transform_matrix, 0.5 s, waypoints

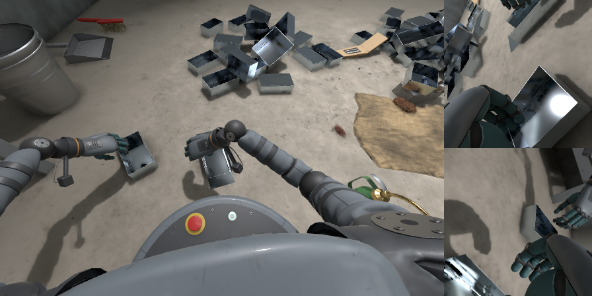R 415 19 91, 37 5 -93, -15 99 0, 32, tips 15 23 125, 21 70 125, 4 70 125, -12 71 122, -28 73 109. L 471 335 89, 24 9 -97, -34 94 0, 32, tips 15 -23 125, 21 -70 125, 4 -70 125, -12 -71 121, -27 -73 109. Head -10 60. Camera 118 -11 643, 49 -9 -87, -17 -98 0
right matrix: -0.918 -0.145 0.369 0.415 -0.136 0.989 0.052 0.019 -0.373 -0.003 -0.928 0.091; gripper: 0.032; thumb: 0.015 0.023 0.125; index: 0.021 0.070 0.125; middle: 0.004 0.070 0.125; ring: -0.012 0.071 0.122; little: -0.028 0.073 0.109
left matrix: -0.909 -0.337 0.244 0.471 -0.325 0.941 0.090 0.335 -0.260 0.003 -0.966 0.089; gripper: 0.032; thumb: 0.015 -0.023 0.125; index: 0.021 -0.070 0.125; middle: 0.004 -0.070 0.125; ring: -0.012 -0.071 0.121; little: -0.027 -0.073 0.109
head: -0.174 1.047

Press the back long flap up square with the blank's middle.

right matrix: -0.915 -0.166 0.368 0.416 -0.154 0.986 0.062 0.017 -0.373 0.000 -0.928 0.075; thumb: 0.015 0.024 0.125; index: 0.021 0.070 0.126; ring: -0.012 0.070 0.122; little: -0.027 0.073 0.109
left matrix: -0.914 -0.325 0.243 0.469 -0.315 0.946 0.083 0.338 -0.257 -0.001 -0.966 0.073
